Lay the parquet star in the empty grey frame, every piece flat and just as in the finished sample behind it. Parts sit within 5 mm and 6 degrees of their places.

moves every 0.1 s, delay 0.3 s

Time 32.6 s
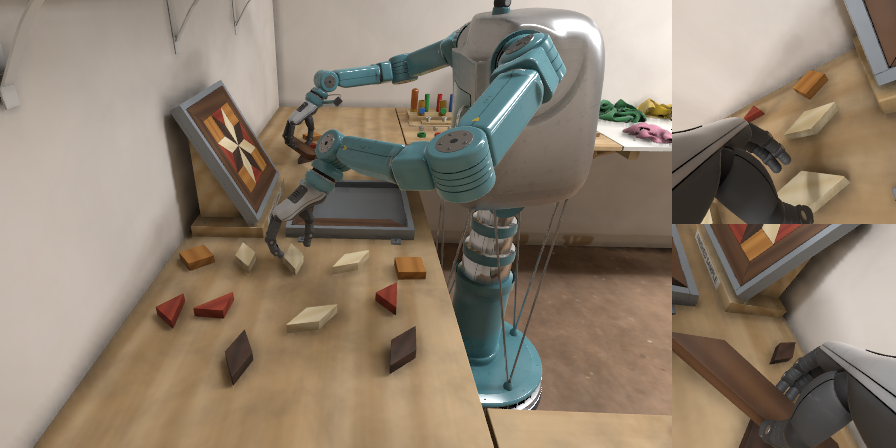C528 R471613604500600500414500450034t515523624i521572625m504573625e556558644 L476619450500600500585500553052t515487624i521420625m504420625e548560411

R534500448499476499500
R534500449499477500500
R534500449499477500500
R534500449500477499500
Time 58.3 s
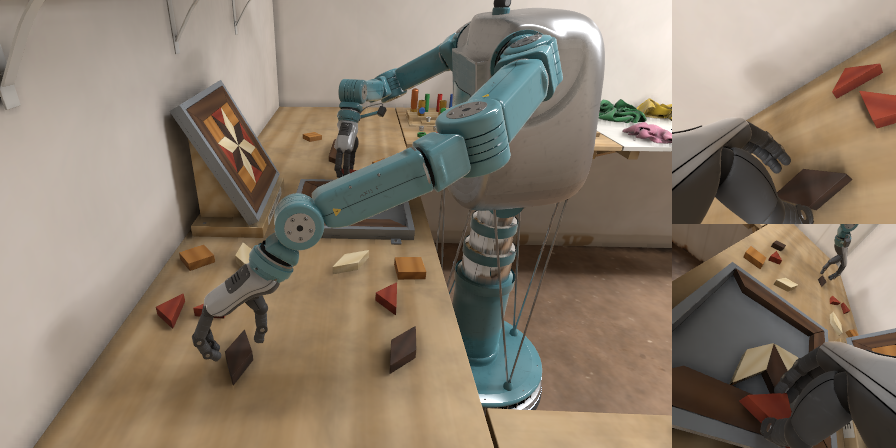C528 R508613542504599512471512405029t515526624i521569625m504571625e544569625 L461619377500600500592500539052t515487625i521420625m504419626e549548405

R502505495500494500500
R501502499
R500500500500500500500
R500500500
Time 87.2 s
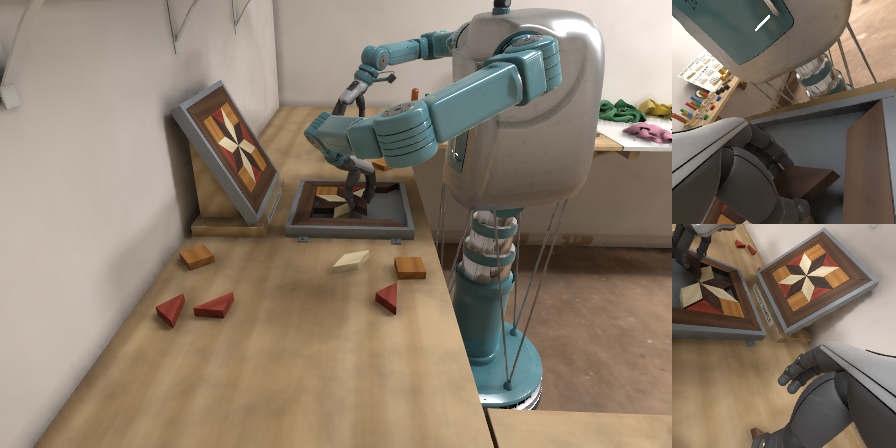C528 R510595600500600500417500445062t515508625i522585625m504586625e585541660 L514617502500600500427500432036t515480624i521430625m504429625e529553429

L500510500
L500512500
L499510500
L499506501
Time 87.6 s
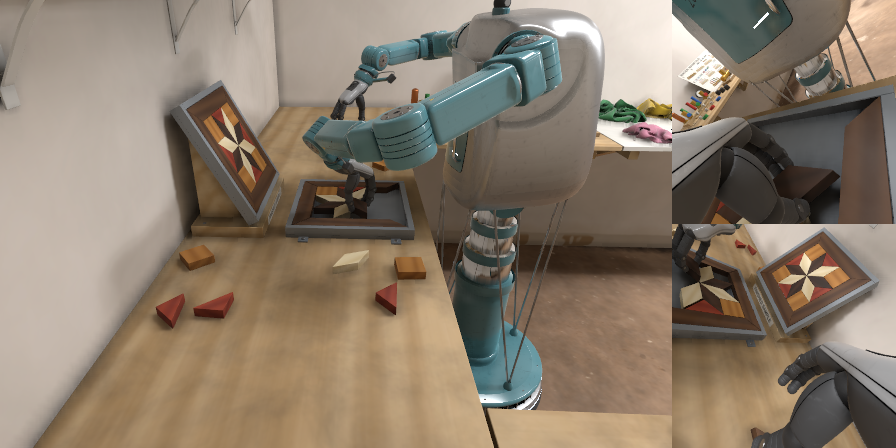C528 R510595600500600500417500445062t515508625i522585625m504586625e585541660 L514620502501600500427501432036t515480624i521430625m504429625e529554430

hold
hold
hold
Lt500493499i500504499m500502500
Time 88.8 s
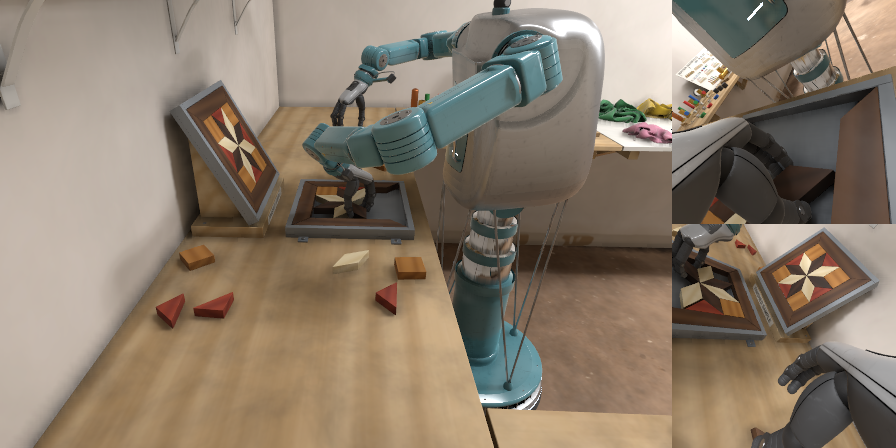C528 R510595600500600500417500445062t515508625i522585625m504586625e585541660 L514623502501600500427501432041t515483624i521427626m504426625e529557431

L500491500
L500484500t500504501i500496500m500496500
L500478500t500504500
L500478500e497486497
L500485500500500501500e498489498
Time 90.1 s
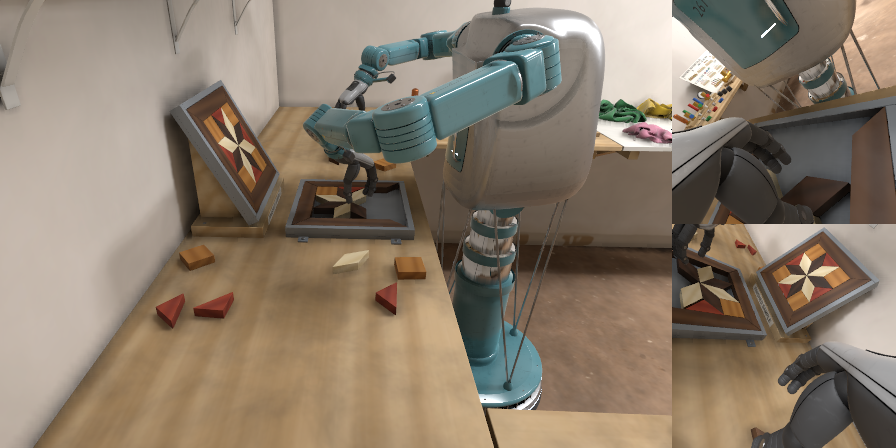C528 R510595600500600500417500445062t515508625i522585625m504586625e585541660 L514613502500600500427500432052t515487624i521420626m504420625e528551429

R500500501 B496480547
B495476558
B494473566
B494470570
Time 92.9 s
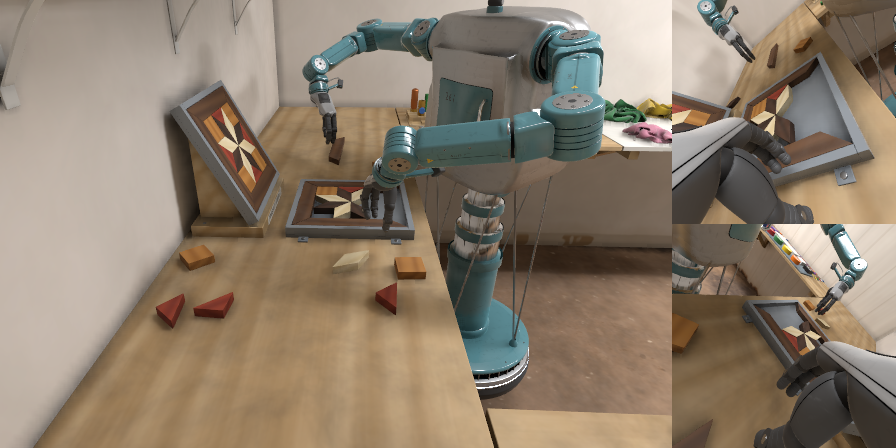C528 R493604598500600500532500405052t515513625i521580625m504581626e530533667 L522613467500600500542500409052t515487624i521420626m504420625e596549428

R507514538501468500500 L479507473500474500500
R507513538501469500500 L483514478500478500500e495500502
R506510539501469500500 L488515485499483501500
R506505538501469500500 L493512491499488501500
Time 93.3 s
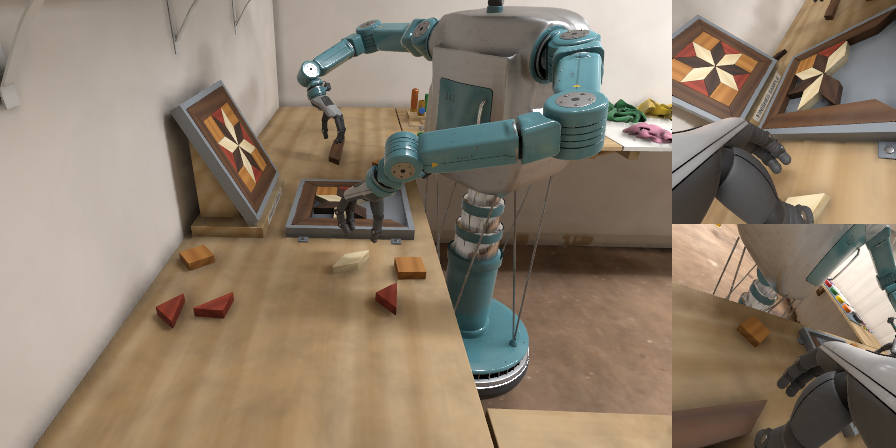C528 R496610615500600500570500429052t515513625i521580625m504581626e529535666 L512614453500600501575500434052t515487624i521420626m504420625e597549427

R505502533501471500500 L497507497500494500500
R504503527501475500500
R503512518500481500500 L500500500
R502521511500487500500
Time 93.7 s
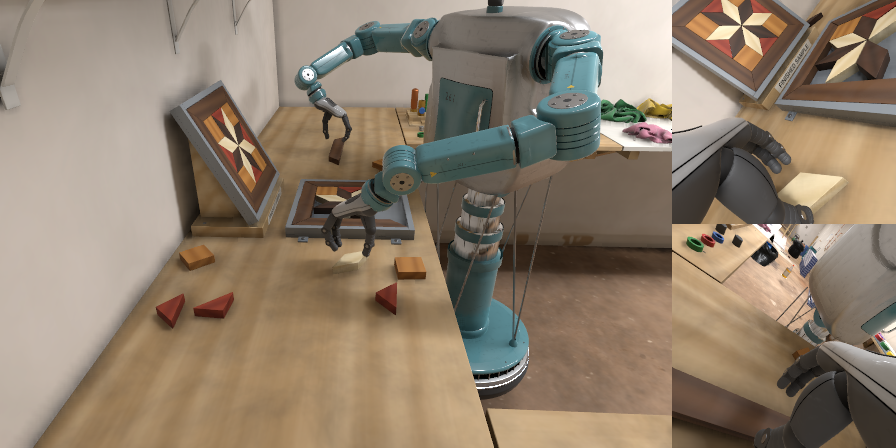C528 R499613631500600500594500466052t515513625i521580625m504581626e529536666 L507619448500600500588500453052t515487624i521420626m504420625e595549428

R501517505501493501500
hold
R500500500500500500500
R500500500
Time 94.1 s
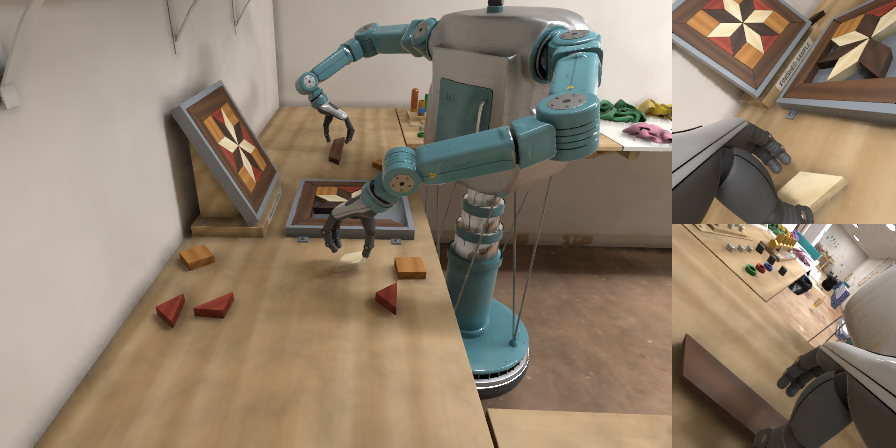C528 R500619638501600500600499490052t515513625i521580625m504581626e528537666 L507619448500600500588500453052t515487624i521420626m504420625e595549428

hold
hold
hold
hold
R500500499
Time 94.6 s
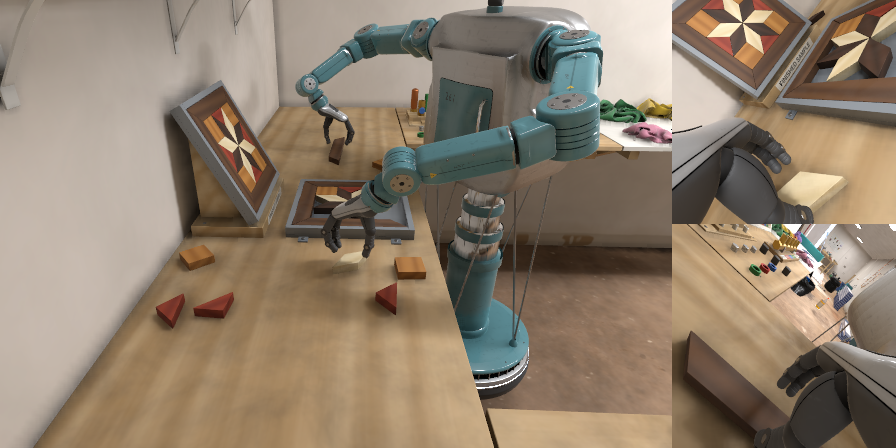C528 R500619638500600500600500491052t515513625i521580625m504581626e528538665 L507619448500600500588500453052t515487624i521420626m504420625e595549428

hold
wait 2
L500508500
L500516501
L500517501
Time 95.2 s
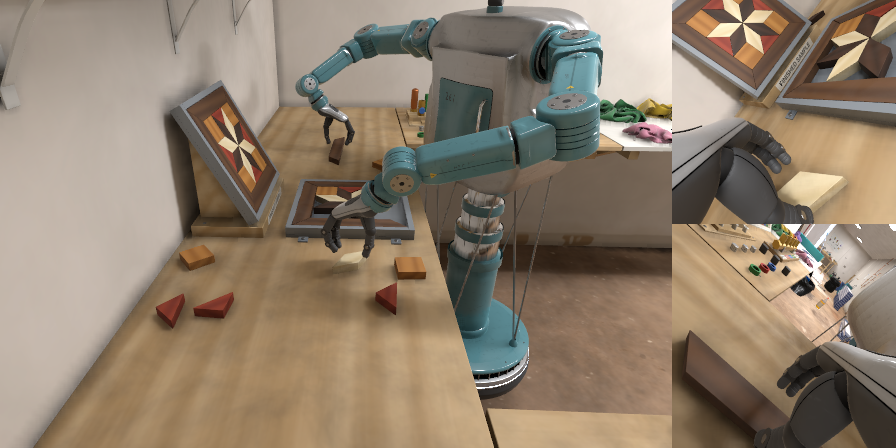C528 R500619638500600500600500491052t515513625i521580625m504581626e528538665 L507619448500600500588500453052t515487624i521420626m504420625e595549428

L500511500t500496500i500503500m501503500
L499505500t500494500i500509500m501509500
L500502500i500510500m500505500
Lt500495500i500506500m500505500
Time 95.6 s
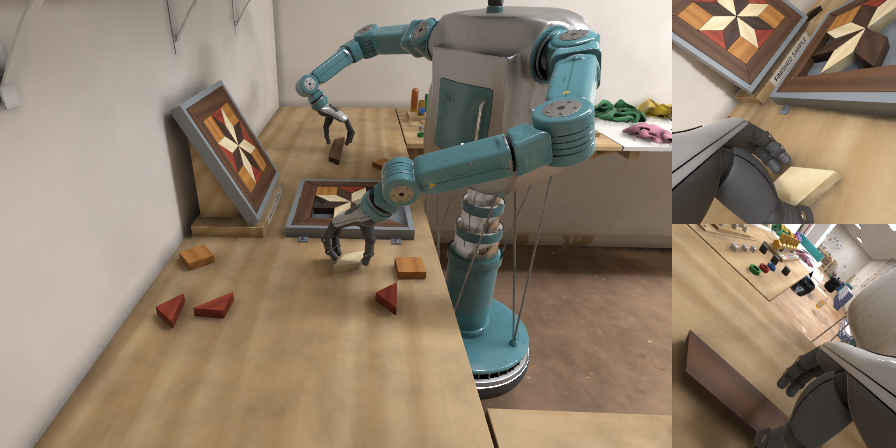C528 R500619638500600500600500491052t515513625i521580625m504581626e528538665 L507625448500600500588500453052t515487624i521420626m504420625e594552429

Lt500496500i500503500m500504500
Lt500498500m500501500
Lt501493499i499506499m500502499
Lt501488498i499509498m500503499
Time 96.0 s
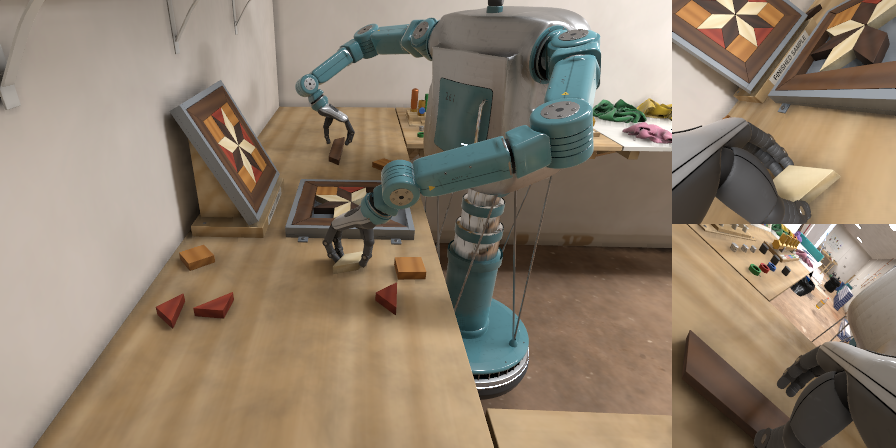C528 R500619638500600500600500491052t515513625i521580625m504581626e528538665 L507626448500600500588500453039t515481624i521428626m504427626e594553430

Lt501488498
L500495500t501486498i500511498m500505499
L500489501
L501482505500502500500
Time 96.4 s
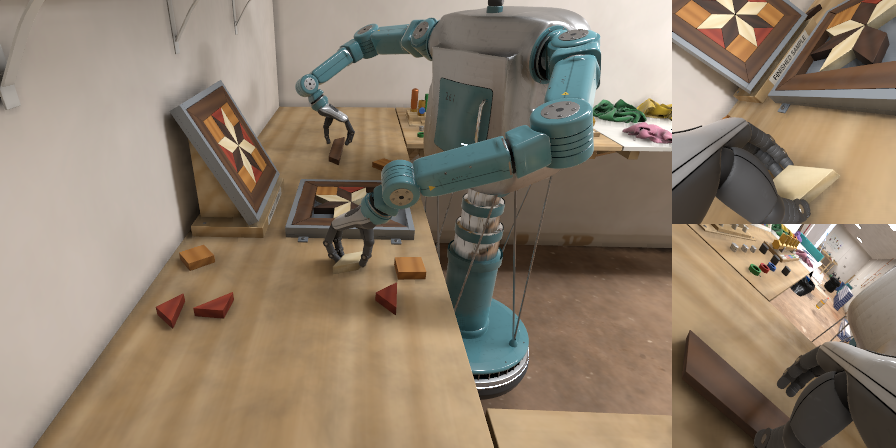C528 R500619638500600500600500491052t515513625i521580625m504581626e528538665 L507626448500600500588500453036t515480624i521429626m504428625e594553430

L502477511500506500500
L505475522500512500500
L508479534500517500500e498490498
L511488548500523500500e492495502
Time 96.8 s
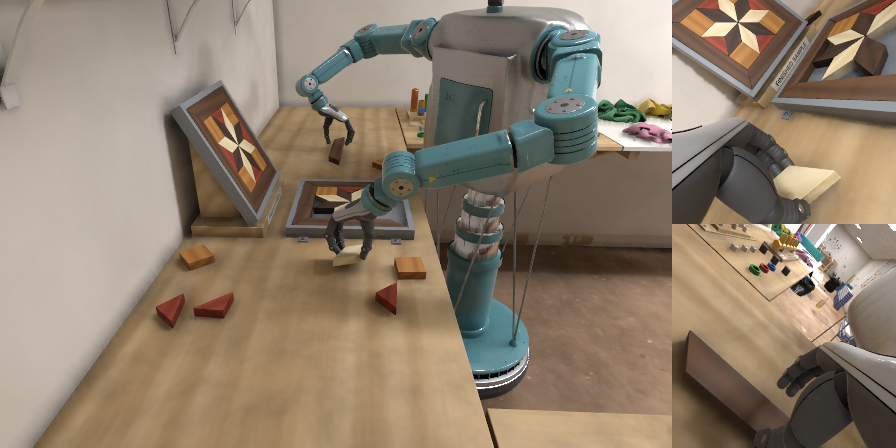C528 R500619638500600500600500491052t515513625i521580625m504581626e528538665 L507620449500600500587500451036t515480625i521430626m504429625e595551429

L513496558500529500500e486502507
L514500561500531500500e482506511
L515500562501531500500e478506514
L515500562501531499500
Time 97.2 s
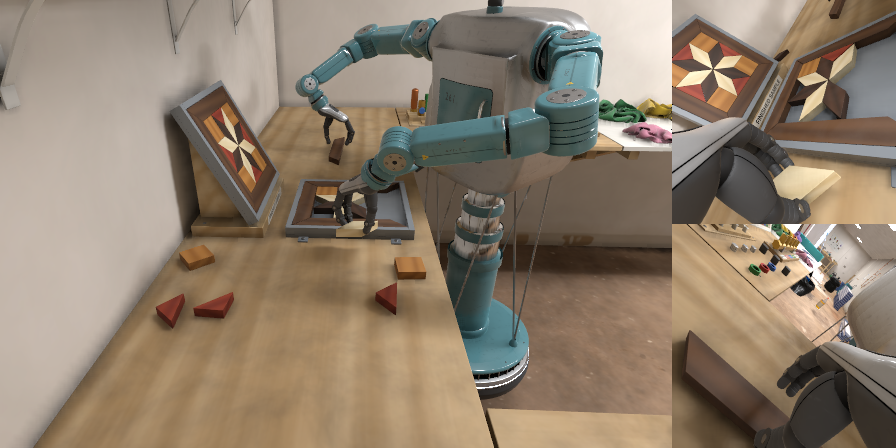C528 R500619638500600500600500491052t515513625i521580625m504581626e528538665 L511613466500600500570500429036t515480625i521430626m504429625e594547428

L514501560500530499500
L512503552500528500500
L510506542500524500500
L507509529500518500500
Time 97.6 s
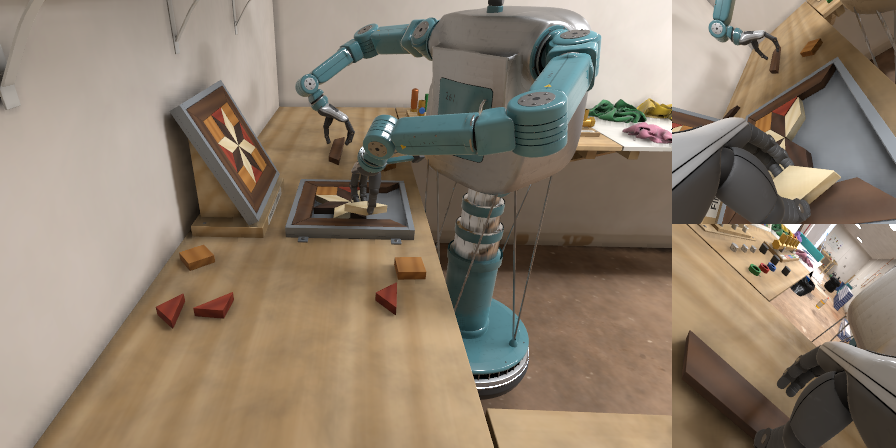C528 R500619638500600500600500491052t515513625i521580625m504581626e528538665 L518613492500600500531500405036t515480625i521430626m504429625e585550434

L504510518501513500500
L502507508501507500500
L501503503
hold
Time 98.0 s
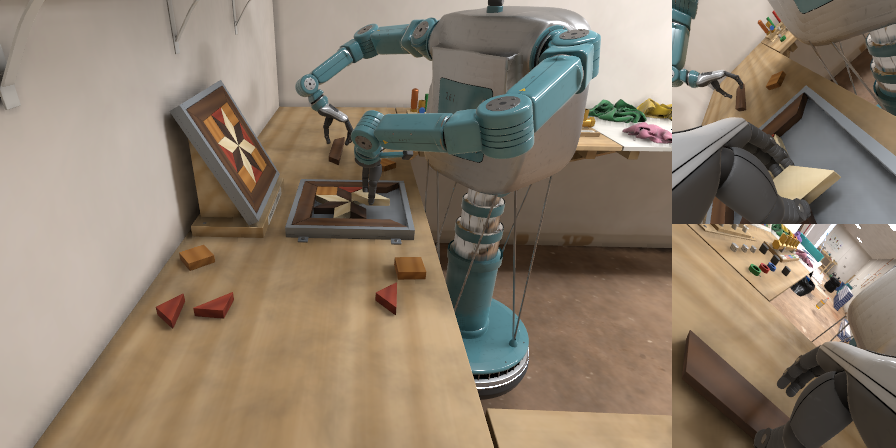C528 R500619638500600500600500491052t515513625i521580625m504581626e528538665 L521616508500600500499500400036t515480625i521430626m504429625e575554443

hold
L499501500499499499500
L499503500499498498500
L499505500499499498500
L500507500
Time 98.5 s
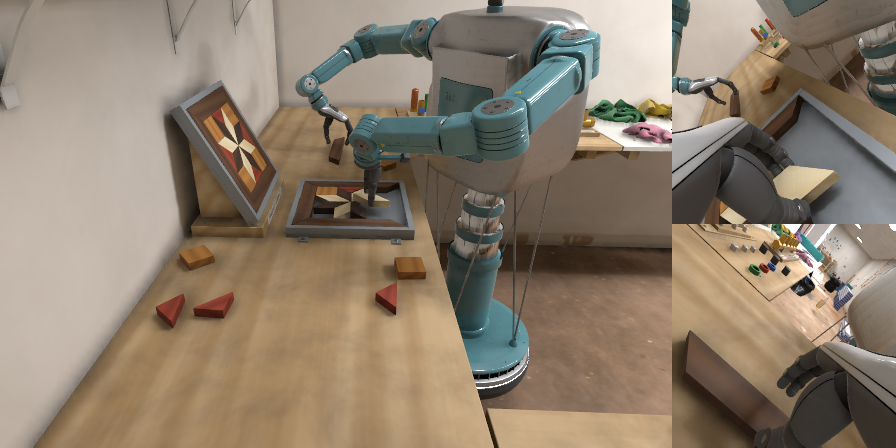C528 R500619638500600500600500491052t515513625i521580625m504581626e528538665 L522617509500600500495500400036t515480625i521430626m504429625e574555445

L500510500e499502502
L500512500e499503502
L499509501
L498506501
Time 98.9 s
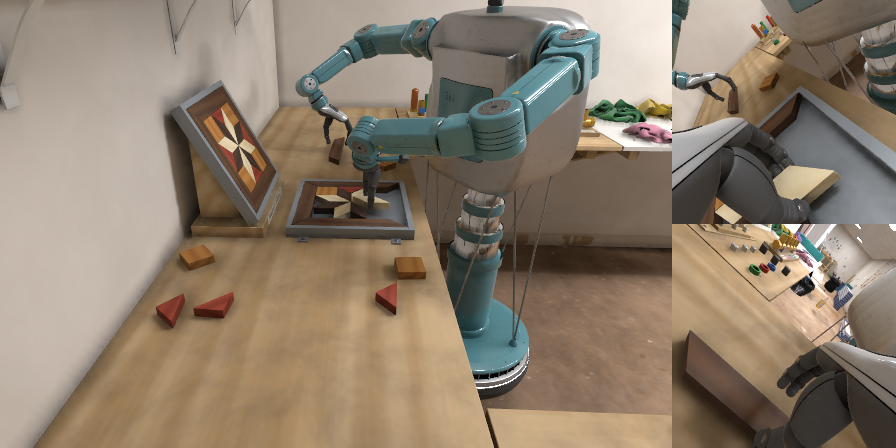C528 R500619638500600500600500491052t515513625i521580625m504581626e528538665 L522619509502600499497499400036t515480625i521430626m504429625e573556446

L498503501
hold
hold
R499503501 Lt501490498i500507498m500502499
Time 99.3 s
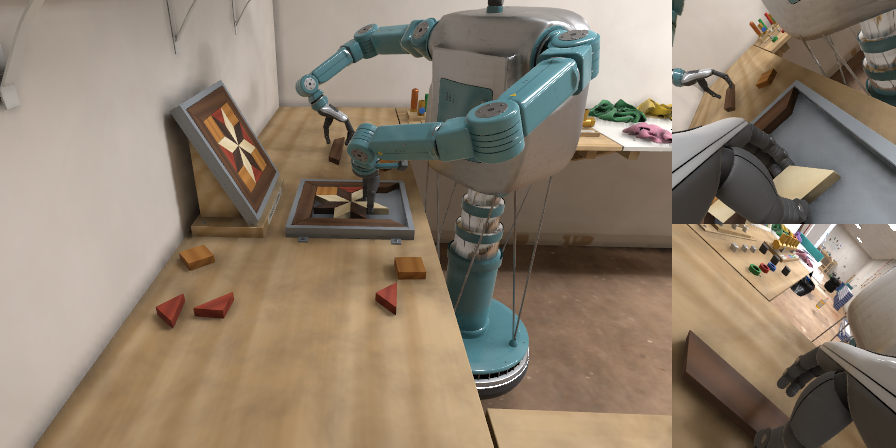C528 R500619638500600500600500491052t515513625i521580625m504581626e528538665 L521623510502600499497499400036t515480625i521430626m504429625e572557447

R498506502 Lt500497500i500502500m500501500
R499510501 Lt500501500i500499500m500499500
R500512500 Lt500501500i500499500m500499500
R500511500 Lt500501500i500498500m500498500
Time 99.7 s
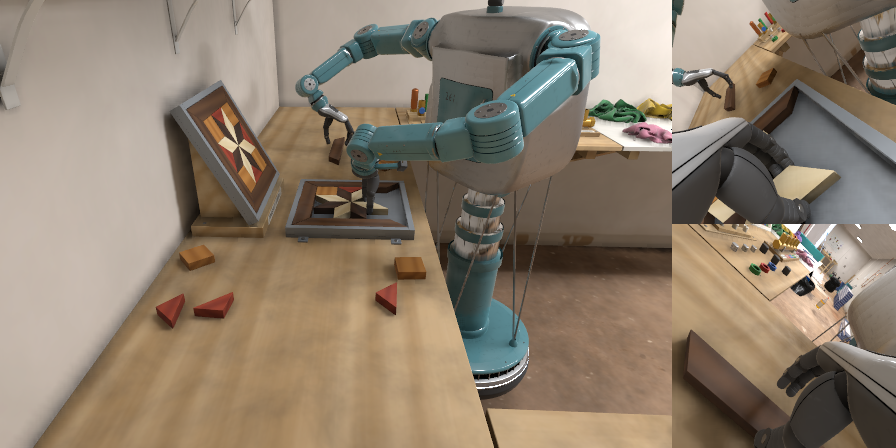C528 R500620638500600500600500491052t515513625i521580625m504581626e528538665 L521623510502600499497499400036t515481625i522430626m504429625e572557447

R499507500t500502500i500497500m500497500 L500499500t500502500i500498500m500497500
R500504500t500508500i500491500m500491500 L500493500t500504500i500496500m500496500
Rt500504500i500495500m500494500 L499487499t500502500i500497500m500498500
R500500500t500506499i500497499m500498499 L501480495t500506500i500492500m500493500
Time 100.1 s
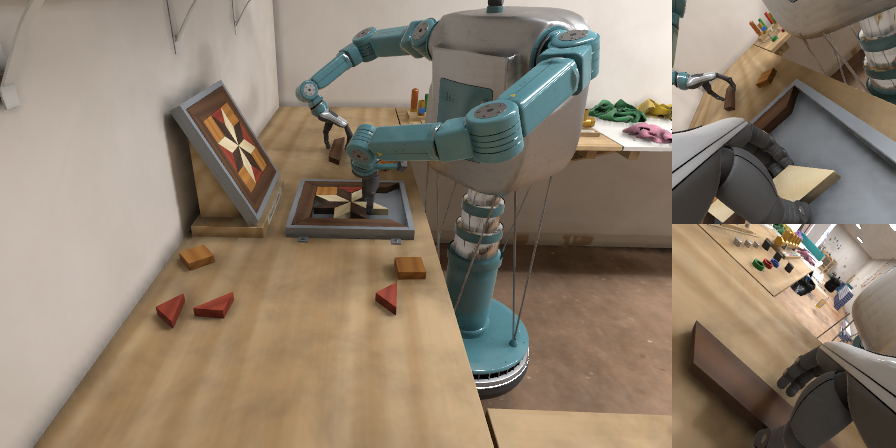C528 R499625638500600500600500491052t515514625i521580625m504581626e527541664 L521624510502600499497499400040t515483625i522428626m504427625e572557447

Rt501513498i500493499m500497499 L503477489t500510500i500488500m500489500
Rt501520495i500488497m500494498 L505481479i500488500m500488500
Rt501518496i500488498 L508490469500499500500e517491481
Rt501518496i499487498m500493499 L511496457e524493477
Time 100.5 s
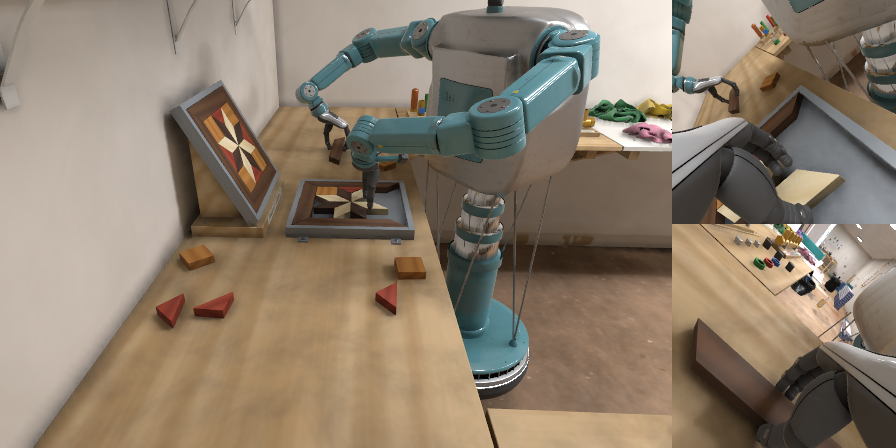C528 R499625638500600500600500491039t515520624i521574625m504574625e527541664 L521617508502600499497499400051t515488625i522422626m504421625e573555446

Rt501517496 L514499449500499500500e529495476
L515500445501499500500e531497478
R500499500i500488497 L514500444e530496481
R500495500 L514501444500499500500e528496484
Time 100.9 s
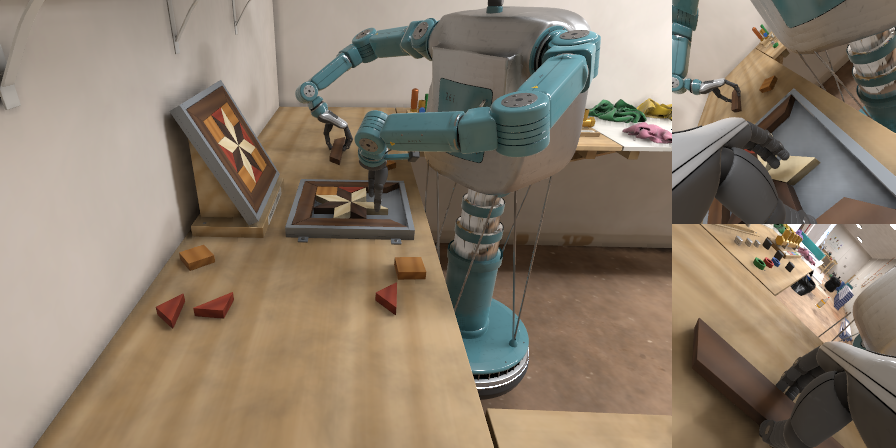C528 R499625638500600500600500491034t515523624i521572625m504573625e527541664 L525613493501600499498499400068t515495625i522412626m504412625e580551438

R500490499 L515501445499498500500e526496487
R501482496 L515500444e523496489
R504476490 L514501446500499500500e519497492
R507476480 L512508453500499500500e513500495
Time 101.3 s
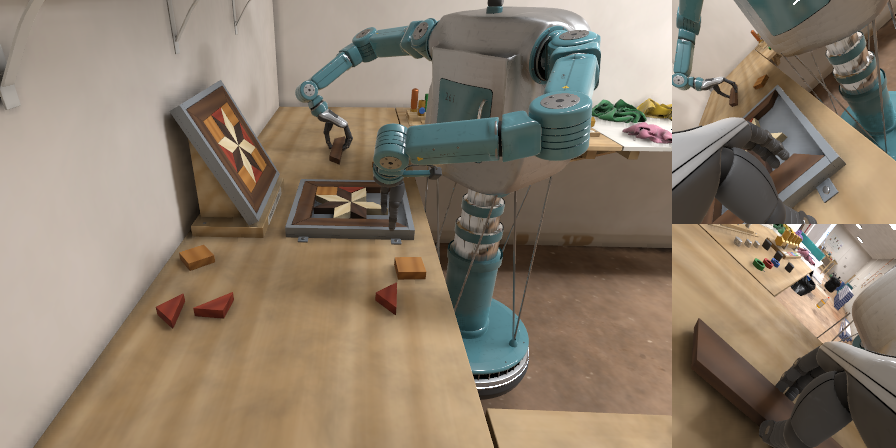C528 R499624638500600500600500491034t515523624i521571625m504572625e527541664 L531613470501600500499500400069t515495625i522412626m504412625e592550430

R510481470500500499500 L510514462500499500500
R513489458500499498500 L507515473
R515496449500499497500 L504512484
R517500446 L502507493
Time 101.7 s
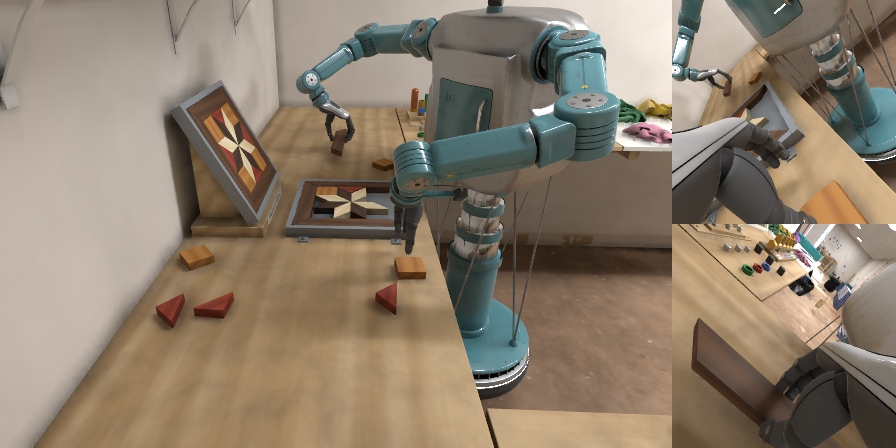C528 R502615632500600500600500491034t515523624i521571625m504572625e528537666 L537615448500600500501500400069t515495625i522412626m504412625e600549426

R517501446499500498500e483521482
R517500445499500498500
R517499445499499497500
R518500446
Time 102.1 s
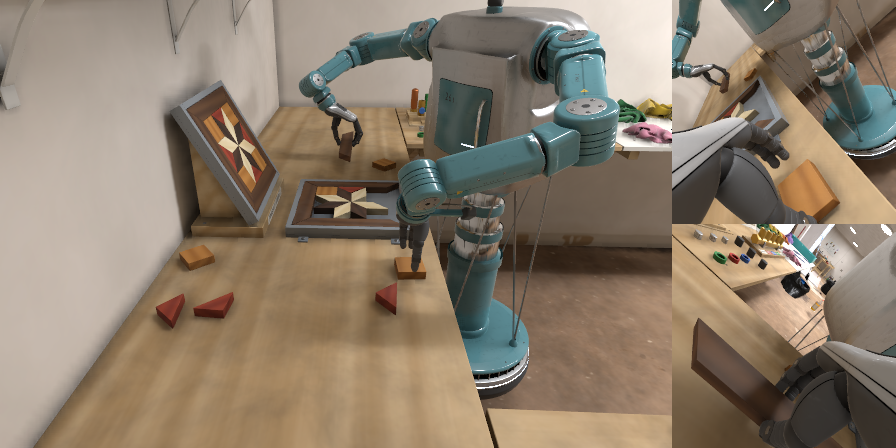C528 R508613611503600500600497492034t515523624i521571625m504572625e524544661 L538619442500600500502500400069t515495625i522412626m504412625e601551426

R518500446500500498500 L500500500500499501500
R517500446500500498500
R517500445499500498500 L500500499500500500500
R517500445499500498500e485519456
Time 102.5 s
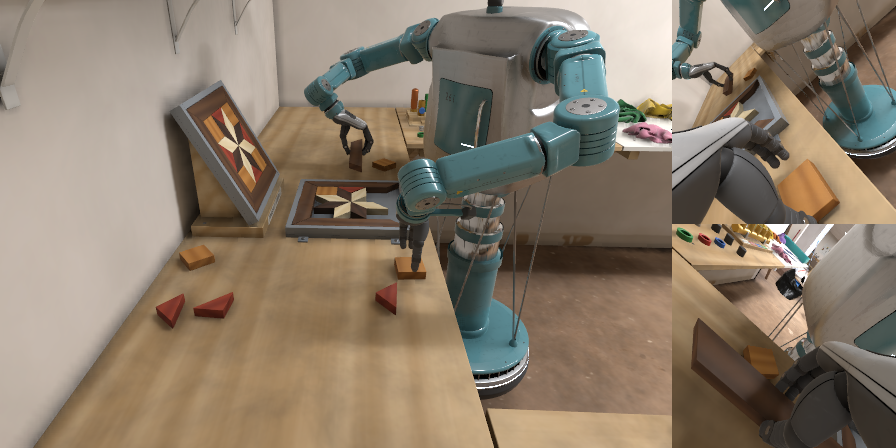C528 R516613587506600500600494493034t515523624i521571625m504572625e516555650 L538619442500600500502500400069t515495625i522412626m504412625e601551426

R517499446499500498500
R518499446499499498500
R518500446499499498500
R517500446499500498500
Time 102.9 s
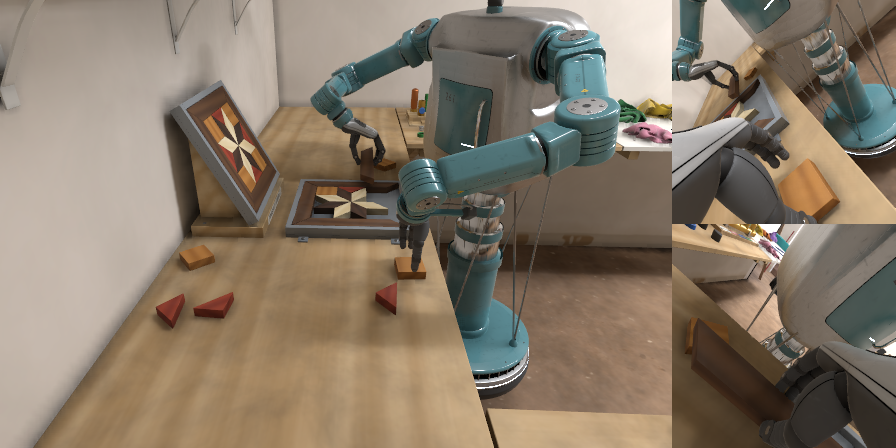C528 R523613564509600500599491494034t515523624i521571625m504572625e509565633 L538619442500600500502500400069t515495625i522412626m504412625e601551426

R517500446500500498500
R517500446500500498500
R517500447499500498500
R515502454e506499455
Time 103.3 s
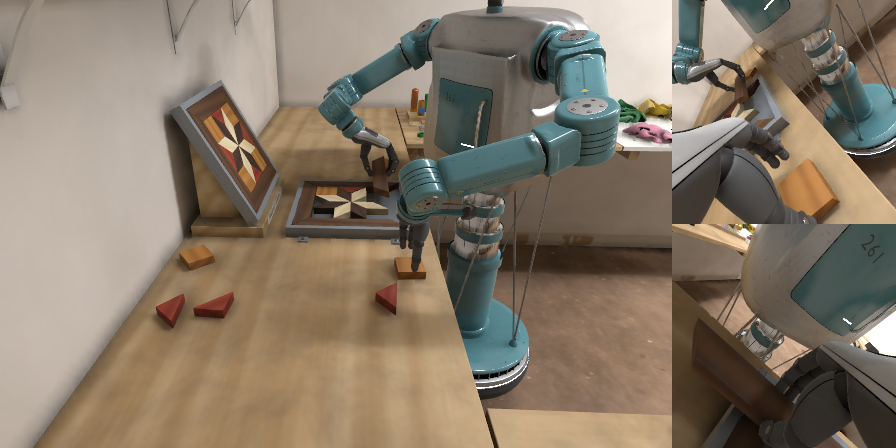C528 R531613541512599500599488494034t515523624i521571625m504572625e506571611 L538619442500600500502500400069t515495625i522412626m504412625e601551426

R512504463499499499500
R508506474
R505507484
R502504493
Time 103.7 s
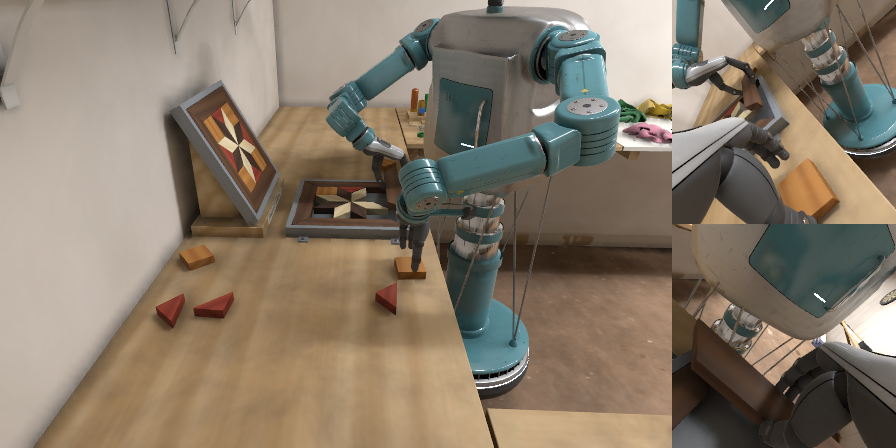C528 R537614520515599500599485495034t515523624i521571625m504572625e508573589 L538619442500600500502500400069t515495625i522412626m504412625e601551426

hold
hold
R498501501499501498500
R496503502499502496500
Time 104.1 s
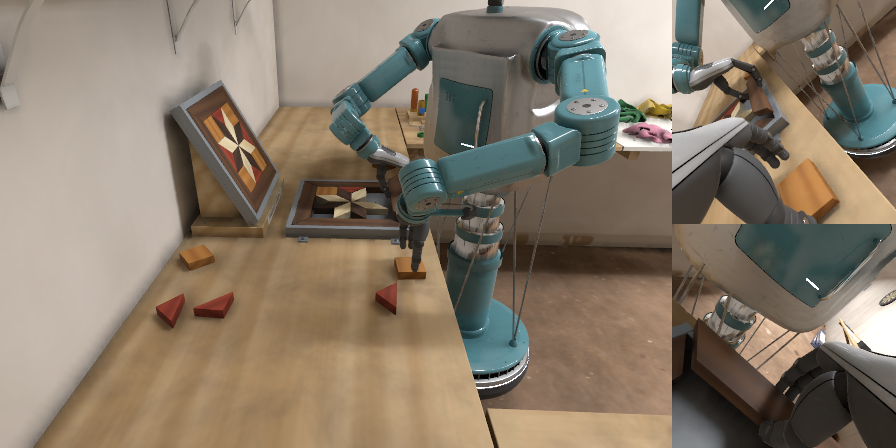C528 R539616514515599500599485496034t515523624i521571625m504572625e511573581 L538619442500600500502500400069t515495625i522412626m504412625e601551426

R497504502t503518496m500494498
R499503501
R499502500
R498502500
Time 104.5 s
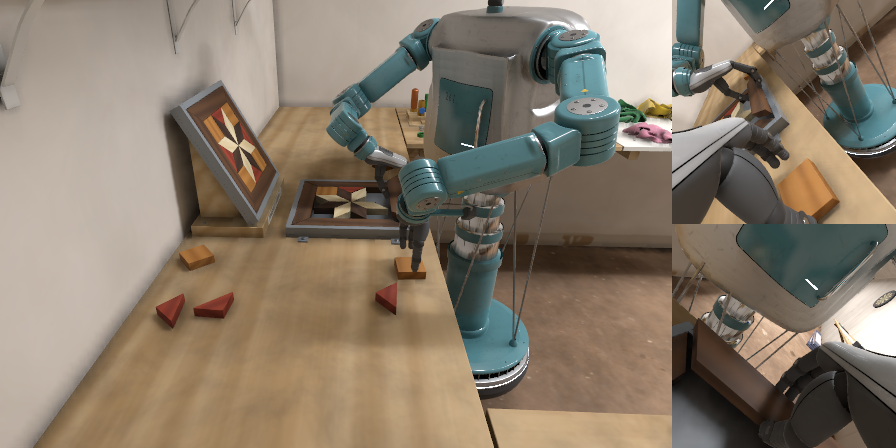C528 R538617514518598498598481494034t515523624i521571625m504572625e511574582 L538619442500600500502500400069t515495625i522412626m504412625e601551426

R499503500500500502500
R501504500500500505500
R503504500500500510500
R504504500500500513500t501514497i499491498m500496499
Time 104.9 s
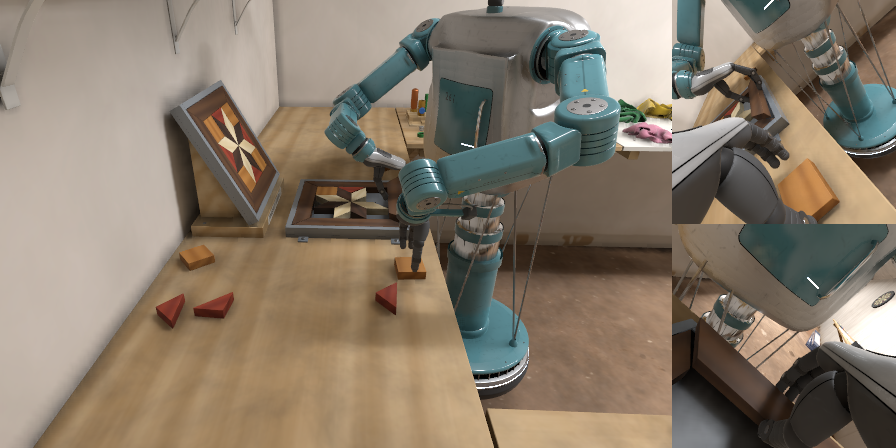C528 R538618514518598498598482494034t516522624i521571625m504572625e511575582 L538619442500600500502500400069t515495625i522412626m504412625e601551426

R503502500500500509500t500505499i500497499m500499499
Rt500499500i500501500m500501500
Ri500501500m500501500
R500500500t501499500i500502500m500502500
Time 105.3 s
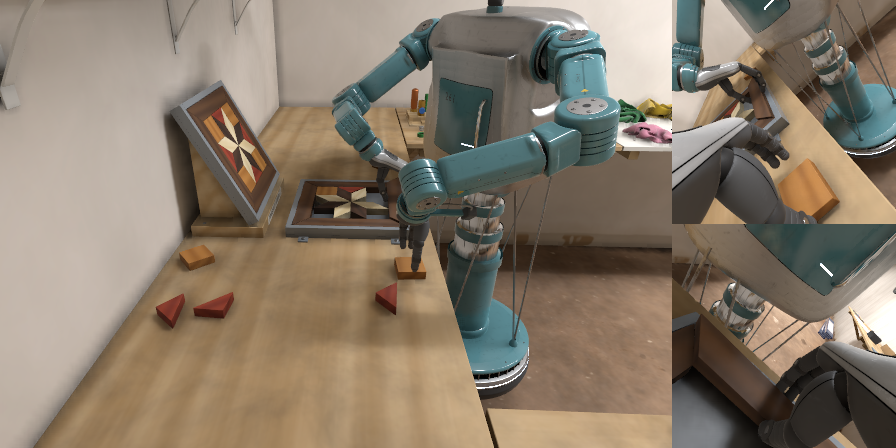C528 R539620514504600498600496494034t516522624i521571625m504572625e510574583 L538619442500600500502500400069t515495625i522412626m504412625e601551426

Rt500498500i500503500m500503500
Rt500496500i500504500m500503500
hold
Rt499498500
